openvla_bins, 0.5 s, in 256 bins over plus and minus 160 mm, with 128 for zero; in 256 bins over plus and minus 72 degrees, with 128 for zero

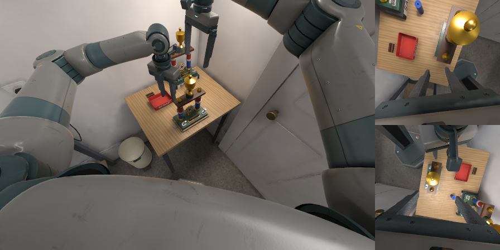R 40 -307 571, -6 55 84, -62 -68 40, 119. L -95 -145 629, 0 51 86, 86 43 -26, 50. Base. Camera 728, 0 -51 -86

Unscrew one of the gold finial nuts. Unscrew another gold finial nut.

148 179 194 132 134 129 88 159 123 135 129 143 154 100 128 128 128
